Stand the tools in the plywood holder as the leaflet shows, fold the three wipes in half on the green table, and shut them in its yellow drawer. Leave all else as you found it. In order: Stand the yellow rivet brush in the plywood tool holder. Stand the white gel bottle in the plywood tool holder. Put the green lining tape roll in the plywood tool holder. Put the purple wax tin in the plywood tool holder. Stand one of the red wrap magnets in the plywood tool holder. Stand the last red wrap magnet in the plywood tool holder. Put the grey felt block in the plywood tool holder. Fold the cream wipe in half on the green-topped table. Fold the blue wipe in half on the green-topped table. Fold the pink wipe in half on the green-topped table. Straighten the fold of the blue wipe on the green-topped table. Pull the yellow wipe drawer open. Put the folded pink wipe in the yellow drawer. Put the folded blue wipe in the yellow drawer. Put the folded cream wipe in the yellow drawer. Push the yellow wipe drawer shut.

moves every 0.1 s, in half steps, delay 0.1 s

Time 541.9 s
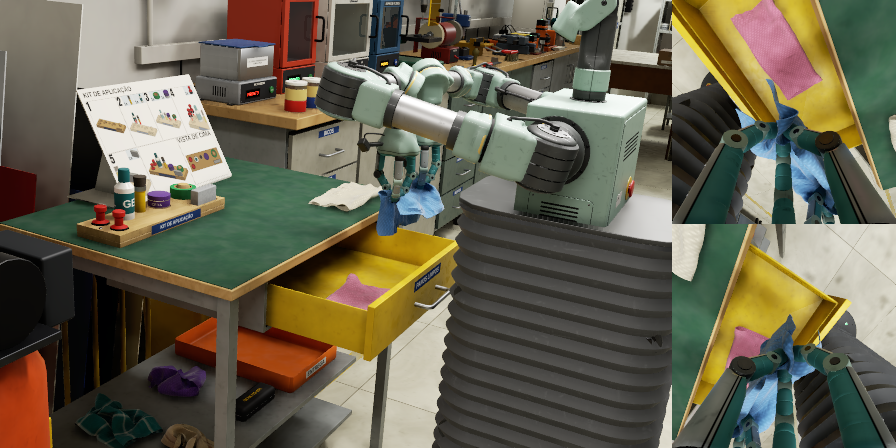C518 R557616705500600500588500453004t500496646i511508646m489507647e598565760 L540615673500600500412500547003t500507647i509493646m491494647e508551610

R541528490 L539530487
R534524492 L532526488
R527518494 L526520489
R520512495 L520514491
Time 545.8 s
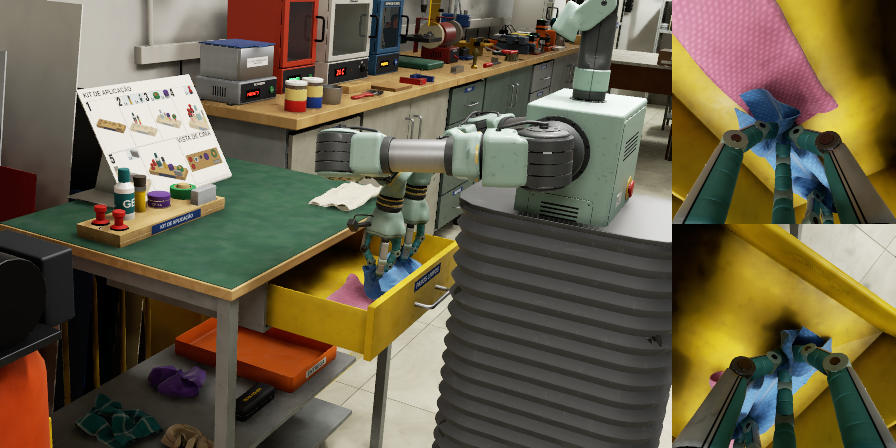C518 R549664710491599506588510453004t500497646i511508646m489507647e601594758 L533663679491600504412490547003t500507647i509493646m491494647e508582617

R472524516 L471526514503500505500
R473520513503500505500 L475520512503500505500
R476516511 L478516510
R483512507502500503500 L483512507502500503500
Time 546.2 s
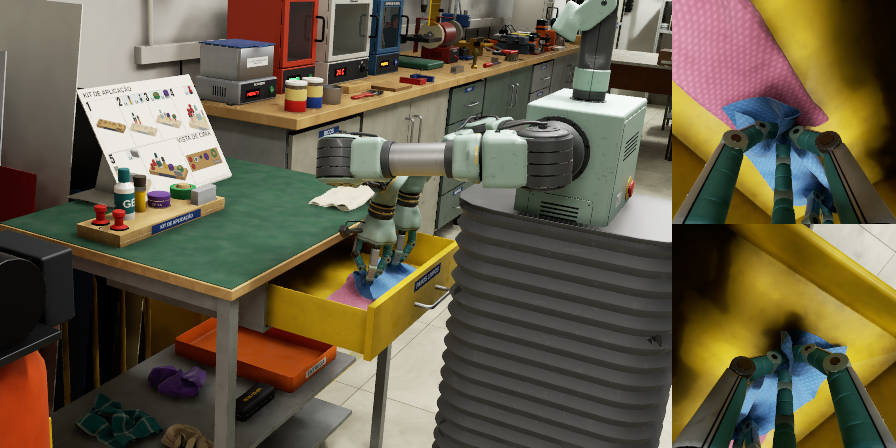C518 R545667713489599507587513453004t500497646i511508646m489508647e601596757 L529666681489599506413487547003t500507647i509493646m491494647e509584617

R489508504 L487508505
R493504504
L498500501501500502500
hold
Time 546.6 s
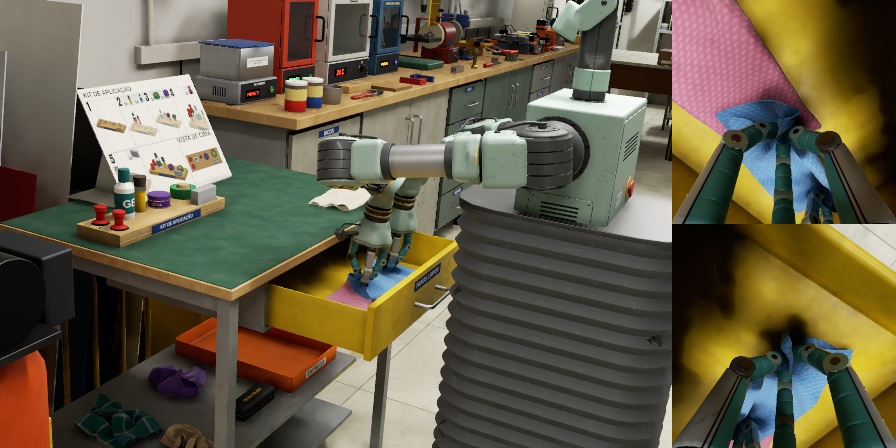C518 R543669714488599507587514453004t500497646i511508646m489508647e600597757 L526668682488599506413486547003t500507647i509493646m491494647e509585618

hold
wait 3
R499496498 L497496499
hold
hold
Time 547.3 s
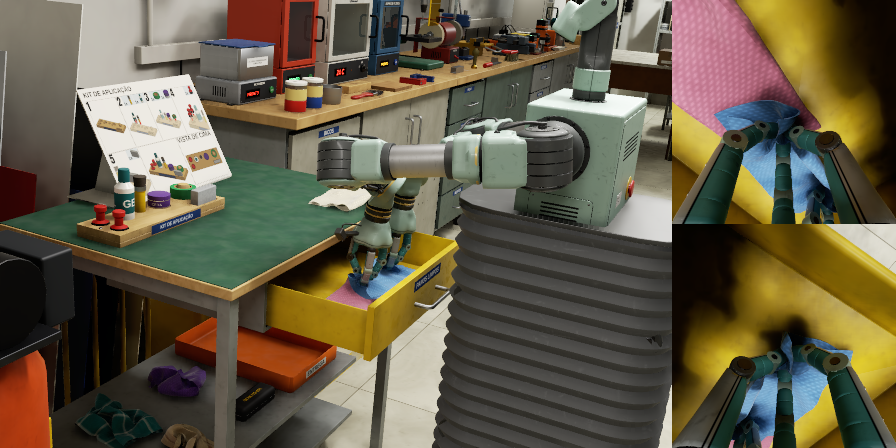C518 R543669714488599507587514453004t500497646i511508646m489508647e600597757 L526668683487599506413486547003t500507647i509493646m491494647e509585618

R499498498
hold
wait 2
Rt500515490i481488487m523485484 Lt500483489i480513486m523514484
Rt500500496i493495494m509493492 Lt500497495i493505494m508506493
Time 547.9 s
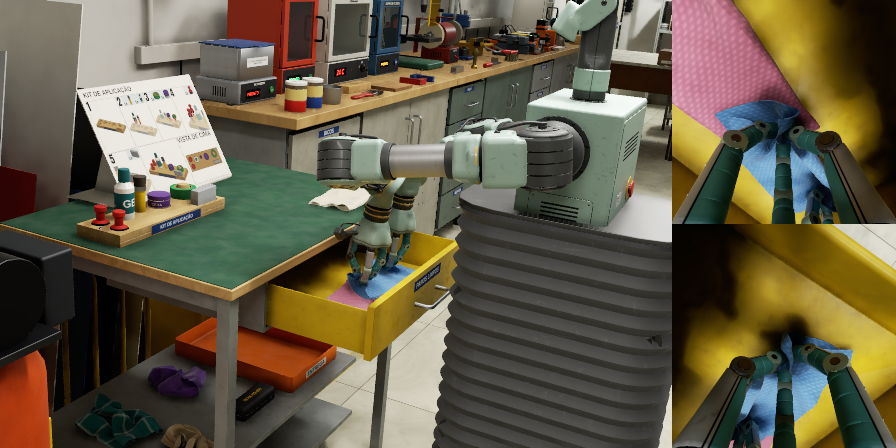C518 R542669714488599507587514453004t500496646i511508646m489508647e600597757 L526668683487599506413486547003t500507647i509493646m491494647e509585618

Rt500482500i508503500m493503498 Lt500515499i509496499m491496498
Rt500481500i513507501m487507500 Lt500520500i515492501m485492500
Rt500477501i515509502m484510501 Lt500521501i517491502m483490501
Rt500488501i509505502m490506502 Lt500511500i511494501m489493501
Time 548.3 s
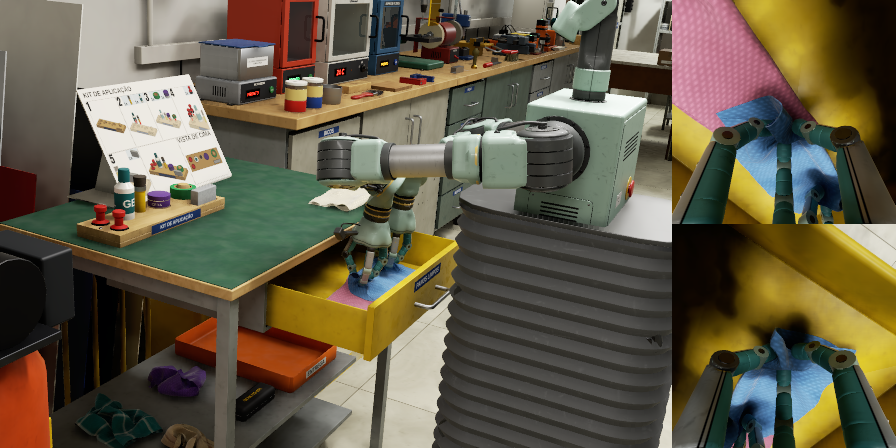C518 R542669714488599507587514453031t500477646i521512646m480512646e600597757 L526668683487599506413486547033t500526647i521488646m480488646e509585618

Rt500495500 Lt500503500i504498500m496497500
Lt500499500
Rt500501500
Lt500499500m500501500
hold
Li499500500
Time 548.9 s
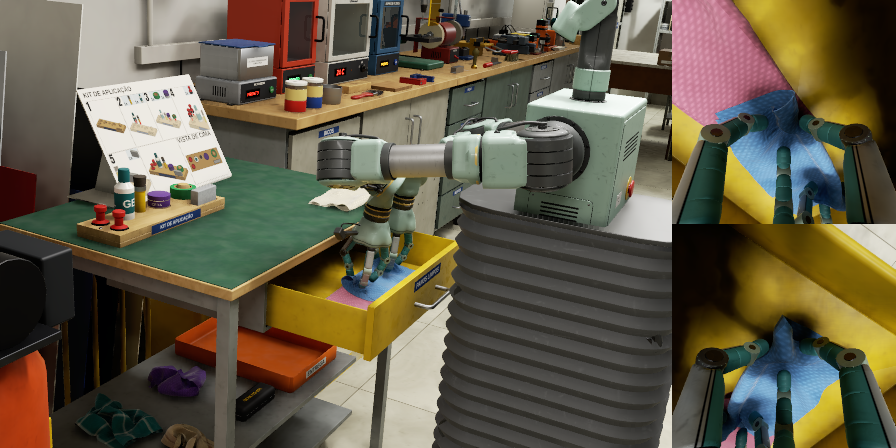C518 R543669714488599507587514453040t500472646i525514647m475514647e600597757 L526668683487599506413486547041t500528647i525486646m475486646e509585618

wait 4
R502496496
R502494496 L502494496
R506490494 L505490497499500498500
R509486495499500498500 L509486495
R512482493 L510482494498500497500
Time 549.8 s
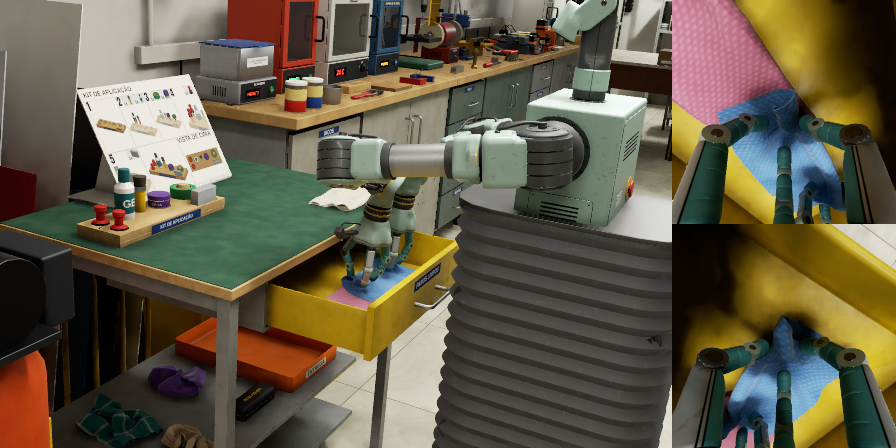C518 R543668713488599507587514453040t500472646i525514647m475514647e600597757 L526667682488599506413486547040t500528647i524486646m475486646e509585618

R514478492498500497500 L514480492498500497500
R516476491498500497500 L515478489498500497500
R517474490497500495500 L516476488497500495500
R519474489497500495500 L518476487497500495500
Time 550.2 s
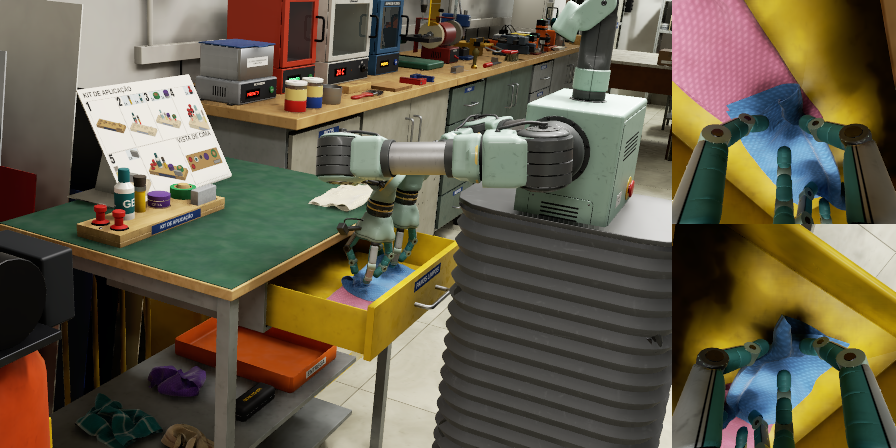C518 R545665713490599506587512453040t500472646i525514647m475514647e600596757 L528665681489599505412488547040t500528647i524486646m475486646e509583617

R520472486497500495500 L521476488499500494500
R520474486497500495500 L521476488499500494500
R520474486 L521478488
R519478489497500495500 L519480489498500497500
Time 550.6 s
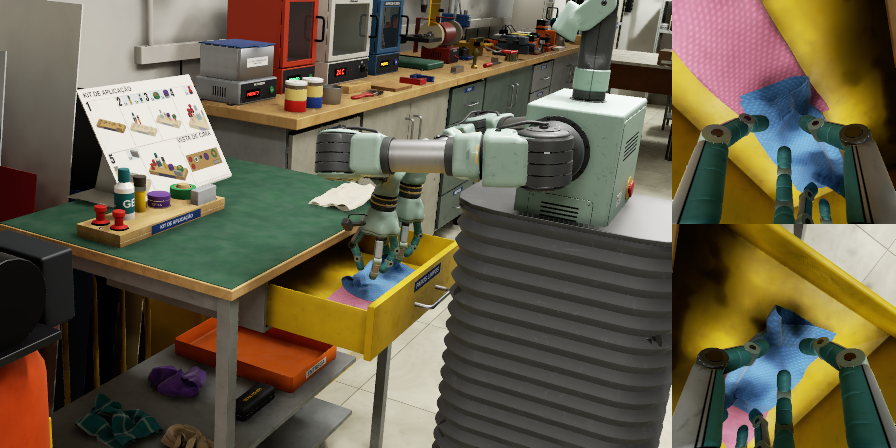C518 R548661711493600504588509453040t500472646i525514647m475514647e601593758 L532661680493600504412492547040t500528647i524486646m475486646e508581616

R516480491 L517484490498502497500
R512484493498500497500 L514486492
R510488494 L509488492498500497500
R509490495
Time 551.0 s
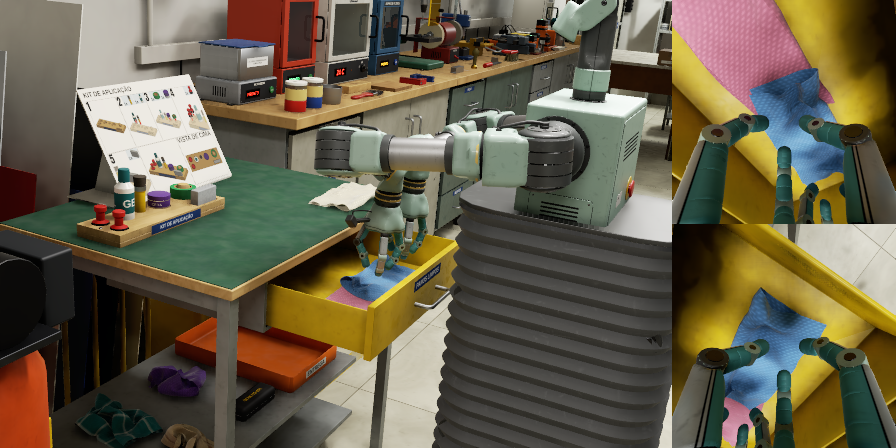C518 R551658709495600503588506453040t500472646i525514647m475514647e601591759 L534658678495600503412494548040t500528647i524486646m475486646e508580616

L502494496
hold
hold
R501490497 L503490498
R501482497 L503482498
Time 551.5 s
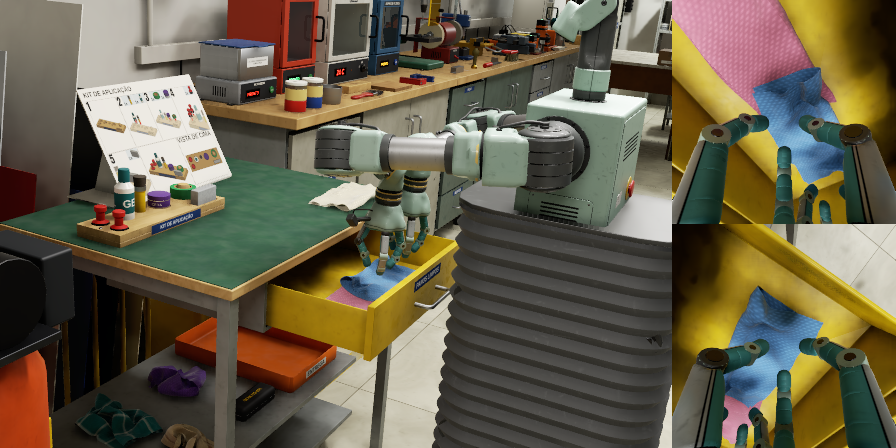C518 R552658709495600503588506453040t500472646i525514647m475514647e601591759 L535658678496600502412495547040t500528647i524486646m475486646e508579616

R502470496 L503470498
R502462496 L503460498
R505450497 L505450497
R505440497 L506440494
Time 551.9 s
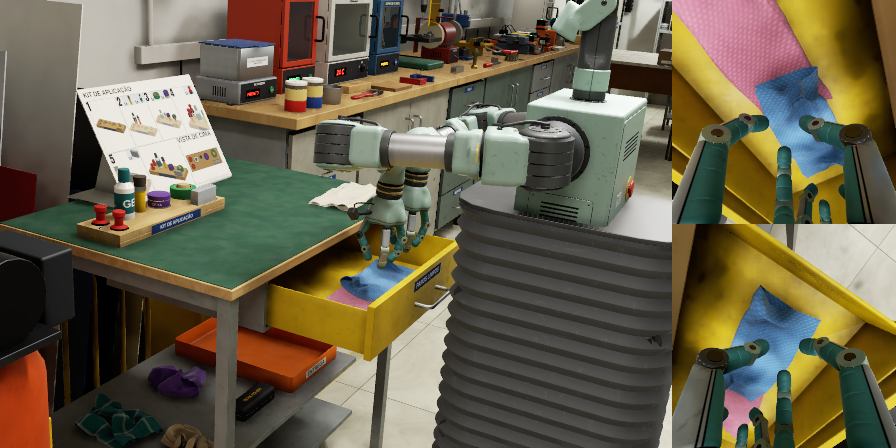C518 R552653709495600503588506453040t500472646i525514647m475514647e601589759 L535653678495600502412495547040t500528647i524486646m475486646e508577616

R507430496 L506432494
R504424495500502500500 L506426494500498500500
R502422496500512500500 L505422497500490500500
R499422498497524499500 L499422498502478499500
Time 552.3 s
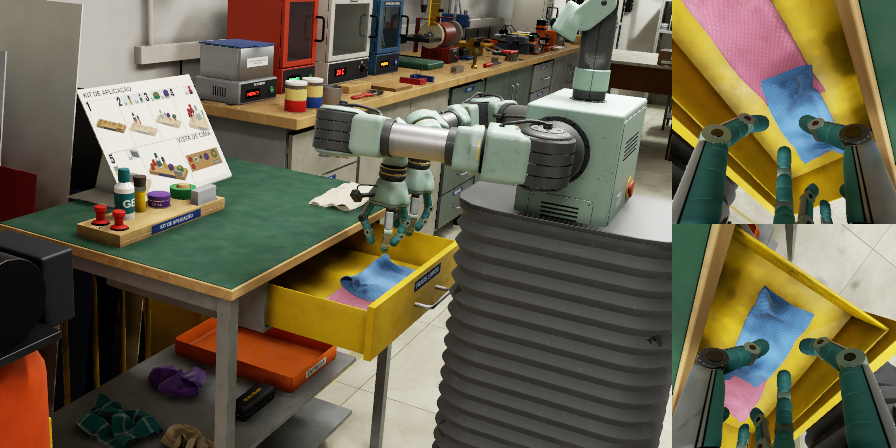C518 R552642708495600503588506452040t500472646i525514647m475514647e600582760 L536642677495600502412495547040t500528647i524486646m475486646e507570615

R489424504497534499500 L489424504502466499500
R476430511497538499500 L477430509502460499500
R463440519498540501500 L462440515502458499500
R450452526498542501500 L452452521502458499500
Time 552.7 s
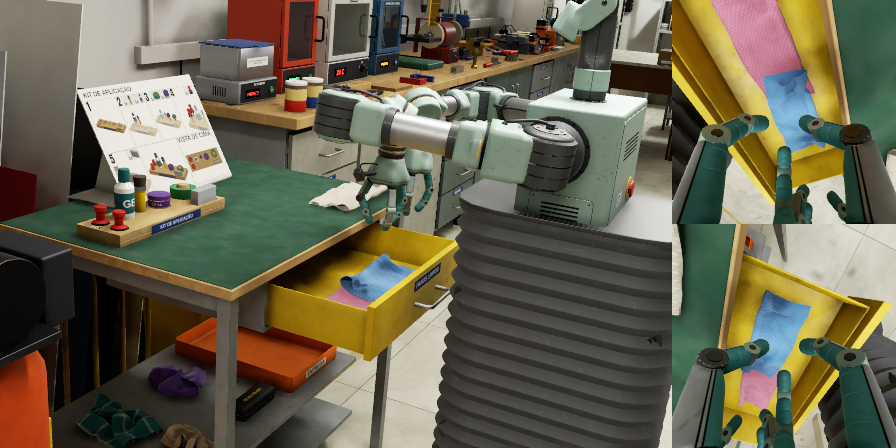C518 R550630710495600502577505437040t500472646i525514647m475514647e599576761 L533630678495600502405495530040t500528647i524486646m475486646e507563614

R444468530498542501500 L441466525502458499500
R438480533498542501500 L437478527502458499500
R437488534498542501500 L434488529502458499500
R435492535498542501500 L434494529502458499500
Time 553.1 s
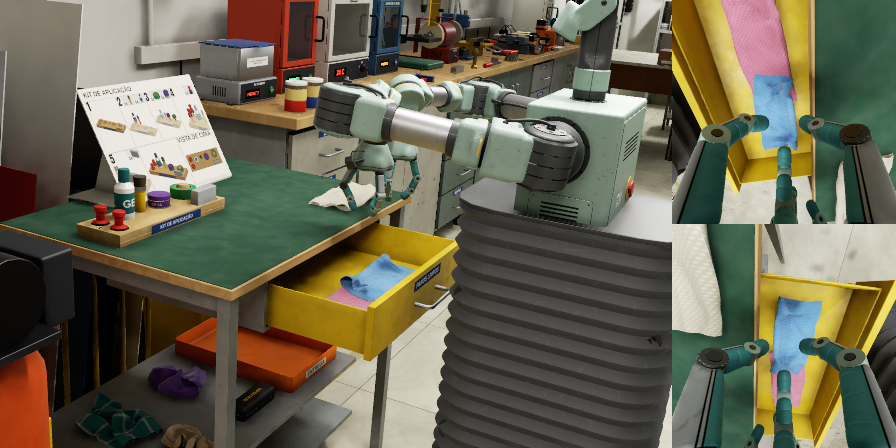C518 R540625715496600502560504420040t500472646i525514647m475514647e597573759 L524625683496600502400496506040t500528647i524486646m475486646e507560614

R435494535498542501500 L431496528502458499500
R433496536498542501500 L431496528503458501500
R433496536498542501500 L431496528503460501500
R435496535498542501500 L434496529503460501500
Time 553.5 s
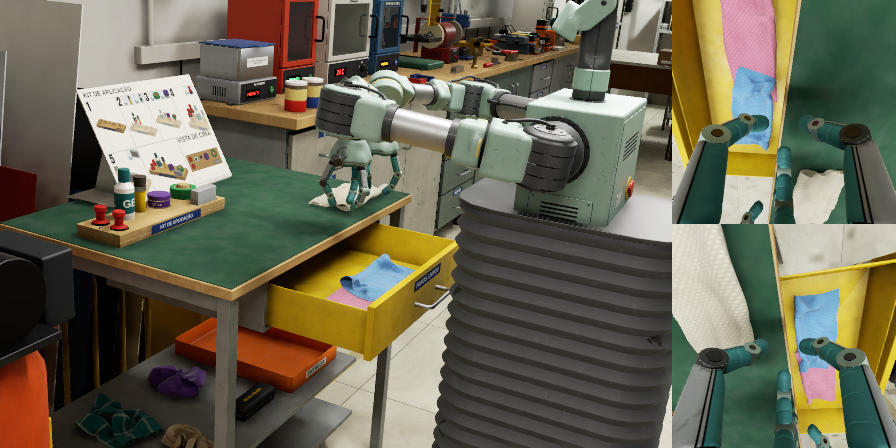C518 R528625722496600501535503407040t500472646i525514647m475514647e591572755 L511625689496600502402497478040t500528647i524486646m475486646e508561617

R438496533499540503500 L435494528502460499500
R442496531499538503500 L439494526503462501500
R449496527501532502500 L448494523503468501500
R457494522500528500500 L455496519501472502500
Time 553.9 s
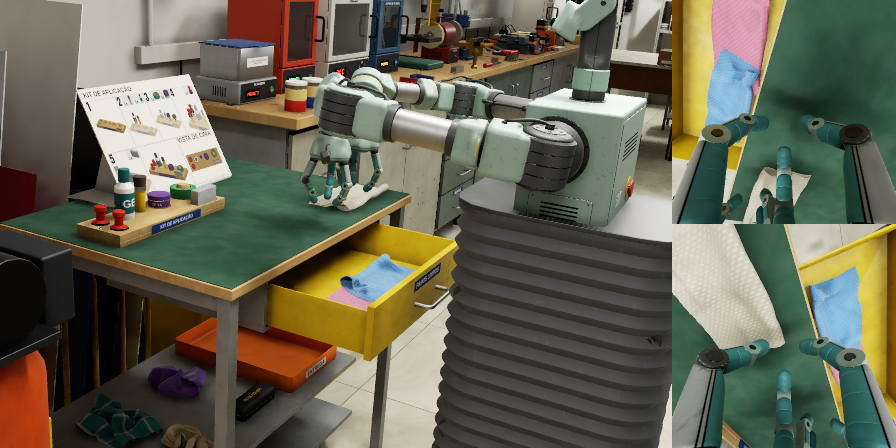C518 R517625728496600501514502401040t500472646i525514647m475514647e586572751 L500624693496600502409497458040t500528647i524486646m475486646e510562622

R468494516500520500500 L467496515500480500500
R477496513500516500500 L474498508500484500500
L487498505
L496498500
